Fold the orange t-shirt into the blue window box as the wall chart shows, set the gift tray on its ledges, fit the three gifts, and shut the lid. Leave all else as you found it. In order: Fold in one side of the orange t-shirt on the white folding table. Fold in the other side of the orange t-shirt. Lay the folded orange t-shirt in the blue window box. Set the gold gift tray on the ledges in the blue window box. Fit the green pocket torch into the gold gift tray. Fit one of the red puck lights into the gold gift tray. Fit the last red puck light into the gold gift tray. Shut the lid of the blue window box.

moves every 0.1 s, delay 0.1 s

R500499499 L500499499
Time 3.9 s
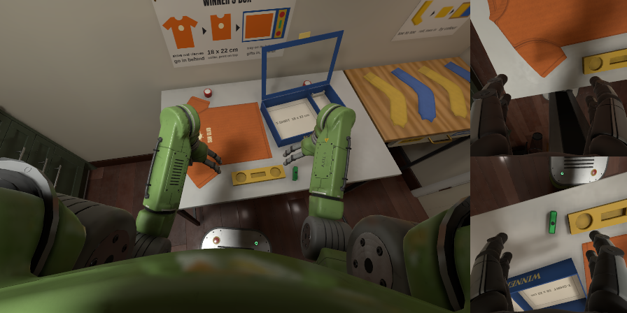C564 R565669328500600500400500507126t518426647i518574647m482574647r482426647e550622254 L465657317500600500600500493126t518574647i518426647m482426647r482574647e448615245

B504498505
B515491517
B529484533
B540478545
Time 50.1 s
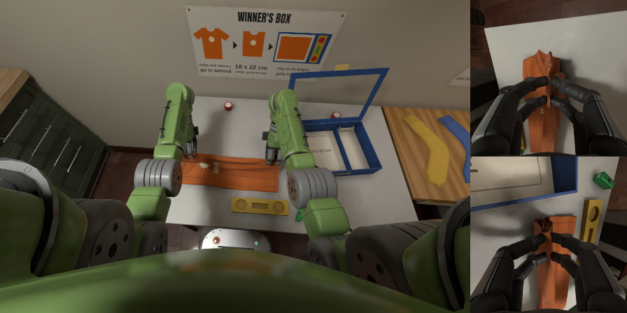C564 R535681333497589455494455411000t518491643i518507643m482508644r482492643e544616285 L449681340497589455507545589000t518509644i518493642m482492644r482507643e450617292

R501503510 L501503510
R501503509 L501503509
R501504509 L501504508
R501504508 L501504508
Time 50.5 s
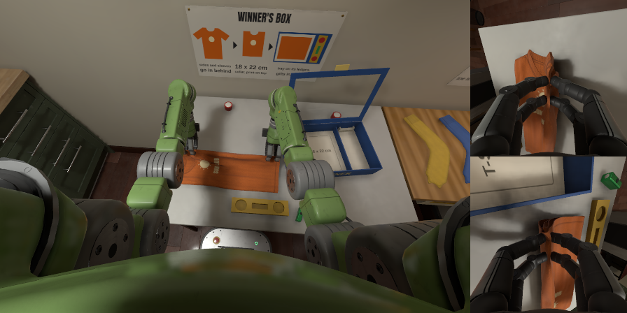C564 R536683338497589455494455411000t518491643i518507643m482508644r482492643e544616290 L450683345497589455507545589000t518509644i518493642m482492644r482507643e450617297

R501504508 L501504508
R501504506 L501504506
R501504504 L500504504
R501504503 L500504503
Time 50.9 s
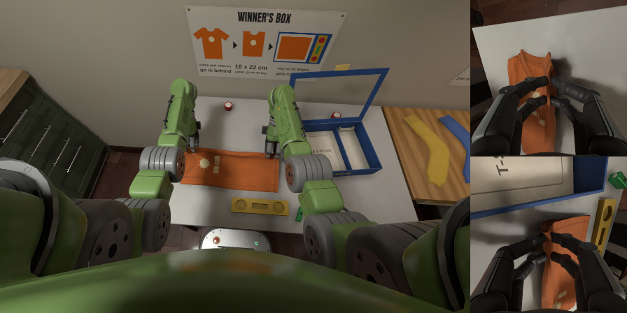C564 R536686341497589455494455411000t518491643i518507643m482508644r482492643e544616293 L450686348497589455507545589000t518509644i518493642m482492644r482507643e450618300

R500504502 L500503502
R500504502 L501503501
R500504501 L501503501
R501503501 L500504501
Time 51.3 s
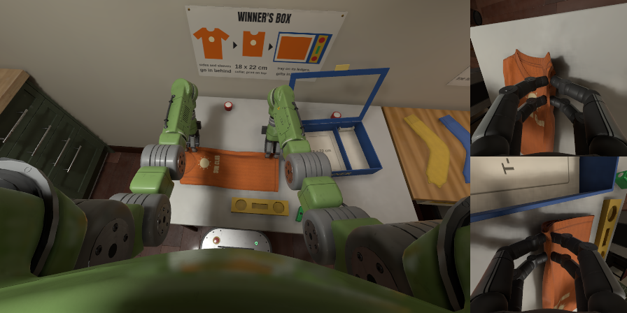C564 R536688343497589455494455411000t518491643i518507643m482508644r482492643e543617295 L450687350497589455507545589000t518509644i518493642m482492644r482507643e450618302

R501504500 L500503500
R500503500 L500503500
R500503500 L500503500
R501503499 L500502499
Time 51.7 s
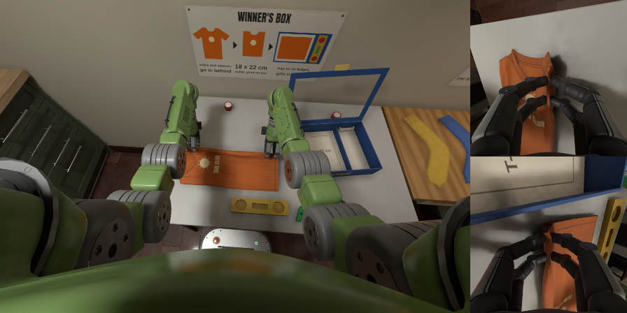C564 R536690343497589455494455411000t518491643i518507643m482508644r482492643e543617296 L450690350497589455507545589000t518509644i518493642m482492644r482507643e450619302

R501503498 L500501499
R500501499
hold
L500499499
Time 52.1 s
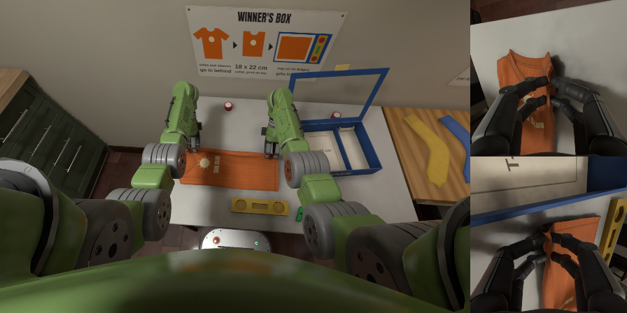C564 R536691344497589455494455411000t518491643i518507643m482508644r482492643e543618296 L450690351497589455507545589000t518509644i518493642m482492644r482507643e450619303

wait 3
R500499498
L500498498
hold
R501499498 Le501477509
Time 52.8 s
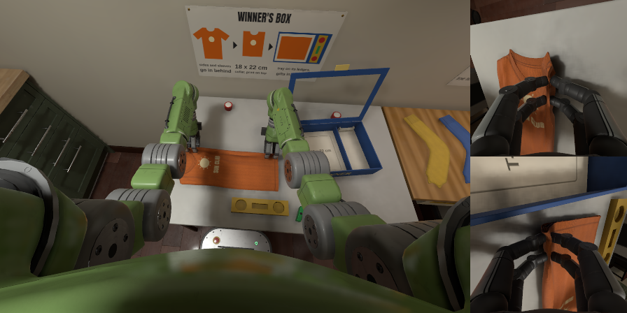C564 R536691343497589455494455411000t518491643i518507643m482508644r482492643e543618296 L450690351497589455507545589000t518509644i518493642m482492644r482507643e450619302

L500499499499500500500
hold
R500499499
hold
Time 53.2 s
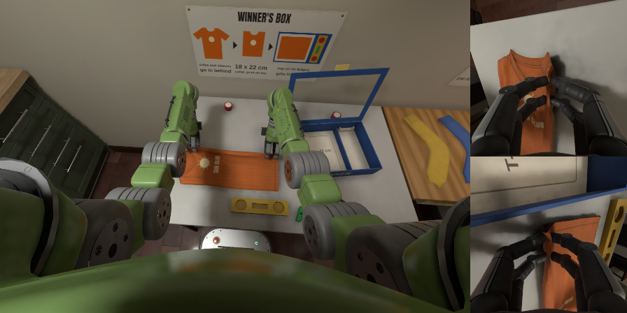C564 R536691343497589455494455411000t518491643i518507643m482508644r482492643e544618296 L450690351497589455507546589000t518509644i518493642m482492644r482507643e450618303

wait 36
R500498499t500524486i500466476m500464475r500535476 Lt500476486i500533478m500535476r500465477
Rt500521488i500469480m500467479r500532480 L500498498t500479488i500530481m500532479r500468480
R500497498t500515493i500477487m500475486r500524487 L500497498t500485492i500522488m500524486r500476487
Rt500502500i500495498m500494497r500506498 Lt500498499i500504499m500506497r500495498
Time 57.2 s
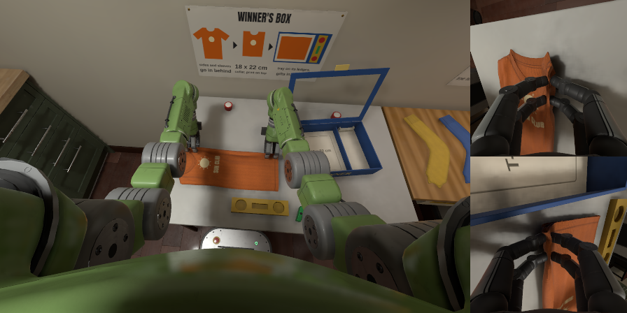C564 R536691343497589455494455411000t518491643i518507643m482508644r482492644e543618296 L450690351497589455507545589000t518509644i518493643m482492644r482507643e450618303

R501498499t500491503i500510503m500509502r500491503 L501497499t500509503i500489504m500491503r500510503
R501498499i500511504m500510503r500490503 L501497499i500488504m500490503r500511503
R500497499t500486502i500518503m500516503r500484503 L500497499t500513503i500482504m500484503r500518503
R500497498t500496501i500507501m500506501r500494501 L500497498t500504501i500494501m500494501r500507501
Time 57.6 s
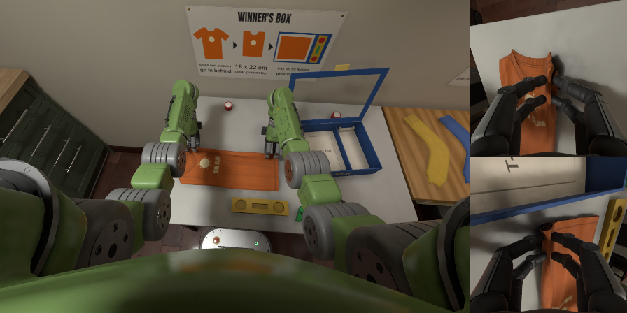C564 R536690343497589455494455411016t518483646i518515646m482516646r482484646e544617296 L450689351497589455507545589016t518517646i518485646m482484646r482515646e450618303

R500495499t500495500i500506500m500506500r500494500 L500495499t500505500i500494500m500494500r500506500
R500493499t500499500m500502500 L500494500t500501500i500499500m500498500r500501500
R500491500500502500500t500497500i500503500m500503500r500497500 L500493499t500503500i500497500m500497500r500503500
R499491499500503499500r500498500 L500492500
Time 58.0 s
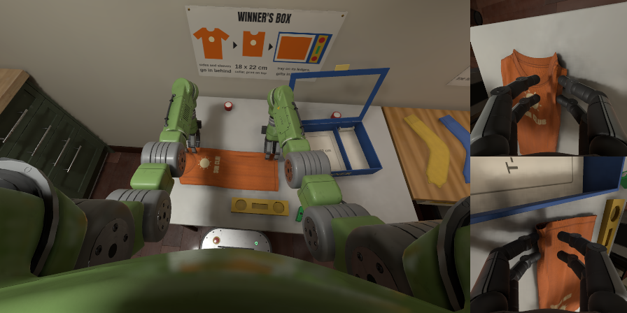C564 R536688343497589455493455411029t518477647i518523647m482523647r482477647e544617296 L450687351497589455507545589029t518523647i518478647m482477647r482523647e450617303

R498490499501505498500t500498500i500502500m500502500r500498500 L500491500501502500500t500502500i500497500m500498500r500502500
R497490498502508498500t500498500i500502500m500502500r500498500 L500491500501505499500t500502500m500498500r500502500
R497490498502509498500r500498500 L501491499502508498500i500498500m500498500r500502500
R496490497502509498500t500498500i500502500m500502500r500498500e500496495 L500490499502510498500t500502500i500498500m500498500e501500498
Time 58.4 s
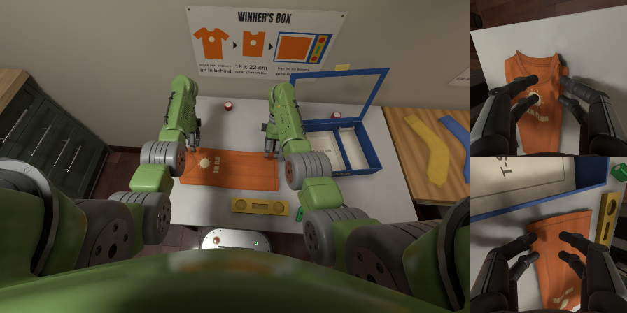C564 R535684343495590458484457411034t518475647i518525647m482525647r482475647e544617293 L450684352496590456512544589034t518525647i518475647m482475647r482525647e451616302

R494490496502510498500 L500490499502510498500i500498500m500498500r500502500
R493491495502511497500t500498500i500502500m500502500r500498500 L500491499503511497500t500502500
R492491495502512497500 L500491499503512497500i500498500m500498500r500502500
R491491494503511497500t500498500i500502500m500502500r500498500 L500490499502512497500t500502500
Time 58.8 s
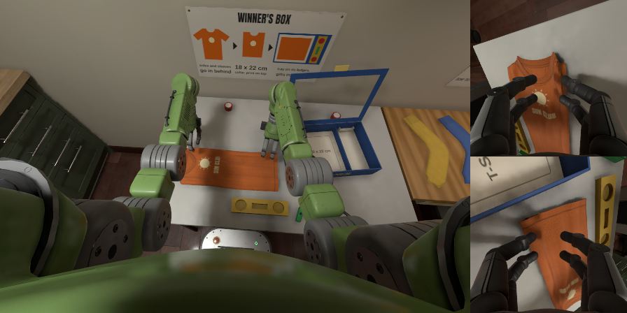C564 R532681342492592462468461414038t518473647i518527647m482527647r482473647e543617289 L450681352493592461528540587038t518527647i518473647m482473647r482527647e451616299

R490492493503511497500 L499491498502512497500i500498500m500498500r500502500
R489492492502512497500t500498500i500502500m500502500r500498500 L499491498503512497500t500502500
R488493492502513497500 L500491499503512497500i500498500m500498500r500502500
R486494491503513497500t500498500i500502500m500502500r500498500 L500492498503513497500t500502500
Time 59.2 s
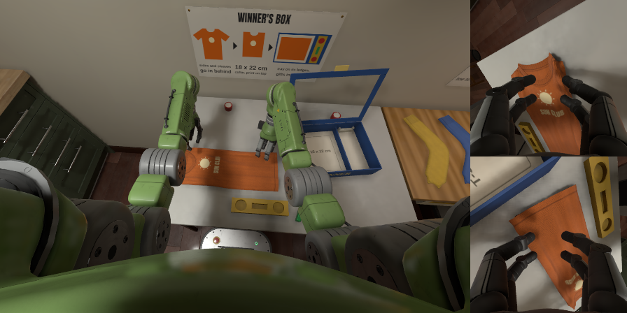C564 R527677340490594468449468421043t518470647i518529647m482529647r482471647e542620283 L449676352490594467548534581042t518529647i518471647m482471647r482529647e452615295

R485495490503512497500 L499493497503513497500i500498500m500498500r500502500
R484495490502512497500t500498500i500502500m500502500r500498500 L499493497503513496500t500502500r500502500
R484496490502513497500 L499492498503514496500i500498500m500498500
R484497489503514497500t500498500i500502500m500502500r500498500 L499493498503514497500r500502500
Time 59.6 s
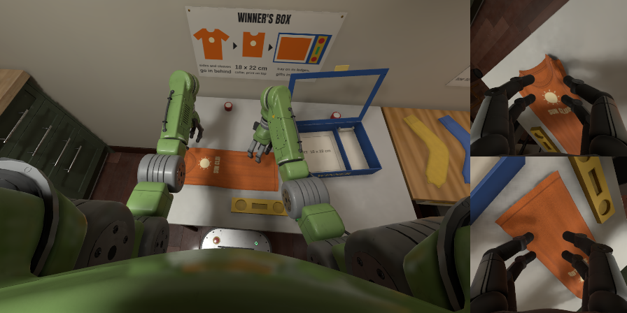C564 R520675336489596474433474431046t518468647i518531647m482531647r482469647e541624277 L449674352489596474565527571046t518531647i518469647m482469647r482531647e451615291

R483498488503513497500 L499494497503513497500t500501500i500498500m500498500
R482499488503513497500i500502500m500502500r500498500 L499494496503513497500t500502500i500498500m500498500r500502500
R482500488503513497500t500499500 L499494496502513497500
R482500488503513498500t500498500i500502500m500502500r500498500 L499495496502514497500i500498500m500498500r500502500
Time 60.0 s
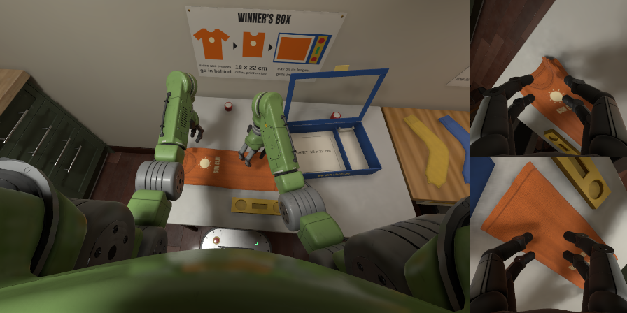C564 R513675332489597480420480443049t518467647i518533647m482532647r482467647e539629270 L448672351489597480578522559049t518533647i518467647m482467647r482533647e451615286

R483501488502513498500 L499496496503513496500t500502500
R483502488502512497500t500498500i500502500m500502500r500498500 L499496496503513496500i500498500m500498500r500502500
R484503489503512497500r500498500 L499496496503513497500e499493490
R484503489503512497500t500498500i500502500m500503500r500498500 L499496496503512497500t500502500i500498500m500498500r500502500
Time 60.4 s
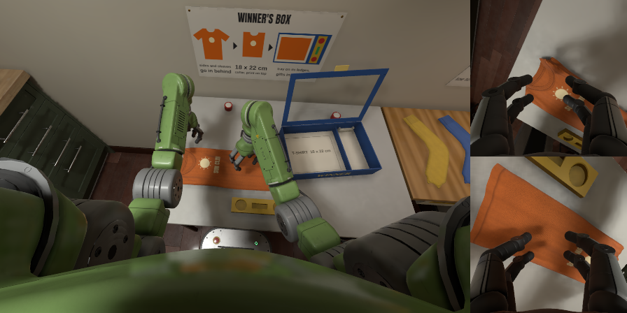C564 R504676327491599487409487461053t518465647i518534647m482534647r482466647e538634265 L448670350491599487591514540053t518535647i518466647m482466647r482534647e451615281

R485503489502512497500r500498500 L499497496503512497500r500502500
R485504490502512497500t500498500i500503500r500498500 L499498496503512497500t500502500i500498500m500498500r500502500
R486505491503511498500i500502500r500498500 L499498496502511497500i500498500m500498500r500502500
R487505491503510498500t500498500i500502500m500502500r500498500 L500498496502511497500t500502500i500498500m500497500r500502500
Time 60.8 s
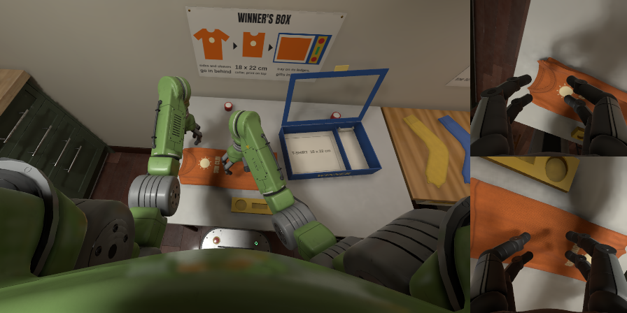C564 R498678323494600493403492478057t518463647i518537647m482536647r482464647e537637262 L448669349494599492597508523057t518537647i518464647m482464647r482536647e450615277

R488505492502510498500 L500498496502511498500i500498500r500502500
R490505492502510498500t500498500i500502500m500502500r500498500 L500498495502510498500t500502500i500498500m500498500r500502500
R491505492502510498500m500502500 L500499496503509498500i500498500
R491505494502509498500t500498500i500503500m500502500r500498500 L500499496502509497500t500502500i500498500m500498500r500502500
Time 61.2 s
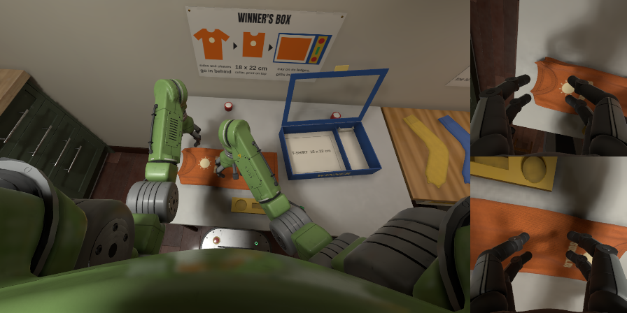C564 R493680320496600496401496491060t518461647i518538647m482538647r482462647e536639260 L447669347496600496599505510060t518538647i518462647m482462647r482538647e449616273

R492505495502508498500i500502500r500498500 L499499496502508498500i500498500
R493505495502507498500t500498500i500502500m500502500r500498500 L500499497502508498500t500502500i500498500m500498500r500502500
R494504495502507499500r500498500 L500499497501507498500r500502500
R496503496501506499500 L500499497501506499500
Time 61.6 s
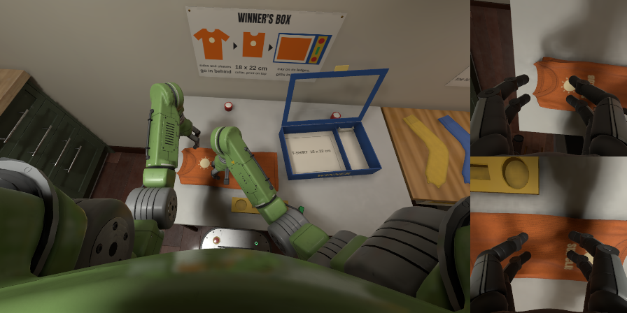C564 R490683318499600499400499503064t518460647i518540647m482540647r482460647e535639259 L447668347499600499600501497064t518540647i518460647m482460647r482540647e449616270

R498502497 L500500497501504499500i500499500
hold
hold
hold
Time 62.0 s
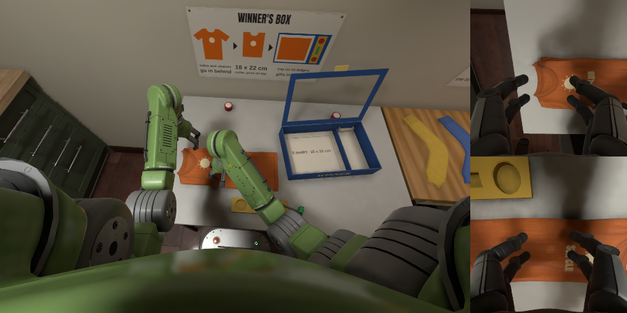C564 R489684318500600500400500507065t518459647i518540647m482540647r482459647e535640259 L447668346500600500600500492065t518541647i518459647m482460647r482541647e449616269

hold
L501499499
R501500500
L501499500
L501500500
L501500499
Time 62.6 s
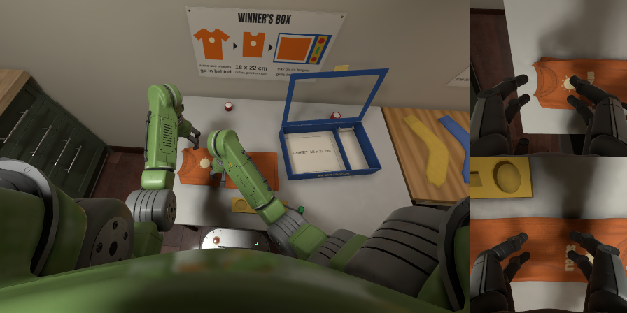C564 R489684318500600500400500507065t518459647i518540647m482540647r482459647e535640259 L447669346500600500600500492065t518541647i518459647m482460647r482541647e449616270

hold
hold
R501502499
R501505499
R501507499
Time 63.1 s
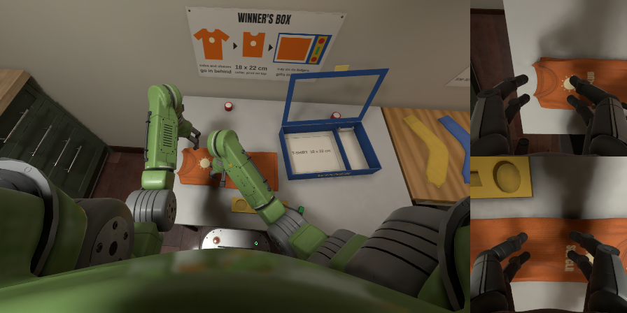C564 R489685318500600500400500507065t518459647i518540647m482540647r482459647e535640259 L447669346500600500600500492065t518541647i518459647m482460647r482541647e449616270

R501508499
R501509498
R501510498
R501510498
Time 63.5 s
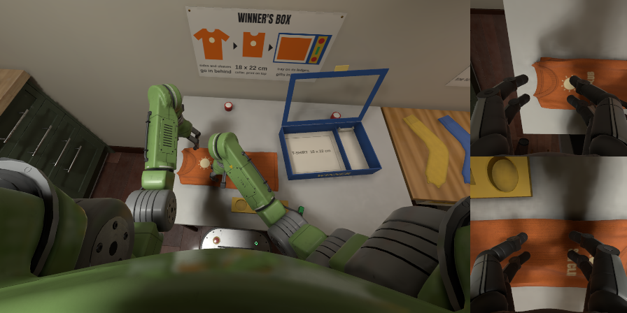C564 R489689318500600500400500507065t518459647i518540647m482540647r482459647e535641258 L447669346500600500600500492065t518541647i518459647m482460647r482541647e449616270

R501510498
R501510499
R501509499
R502507499
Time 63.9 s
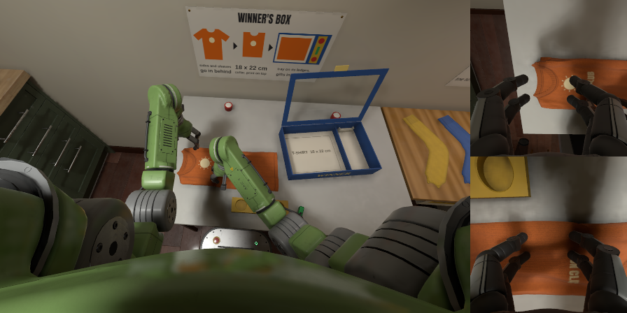C564 R489693318500600500400500507065t518459647i518540647m482540647r482459647e536641257 L447669346500600500600500492065t518541647i518459647m482460647r482541647e449616270

R501506499
hold
Ri500501500m500501500
R502504499
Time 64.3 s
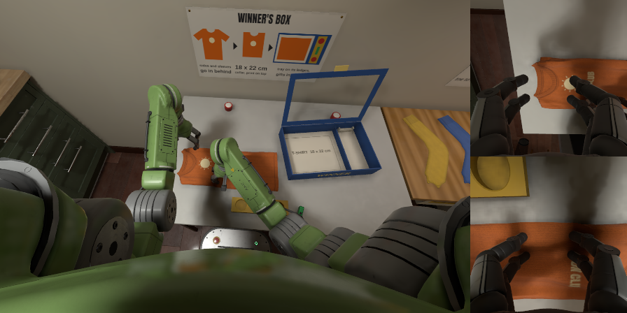C564 R489694318499600500400499507065t518459647i518540647m482540647r482459647e536642257 L447669346500600500600500492065t518541647i518459647m482460647r482541647e449616270

hold
Rt500502500i500499500m500499500r500502500
Rt500506499i500491499m500491499r500509499
Rt500512499i500482498m500482498r500518498
Rt500516497i500477496m500477496r500522496
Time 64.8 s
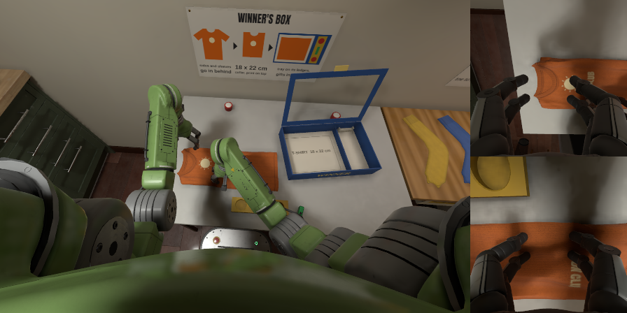C564 R489695318499600500400499507059t518462646i518538646m482537646r482463646e536642257 L447669347500600500600500492065t518541647i518459647m482460647r482541647e449616270

Rt500512499i500484498m500484498r500515498
Rt500508499m500492499
Rt500504501i500498501m500498501r500502501
Rt500501501i500501501m500501501r500499501
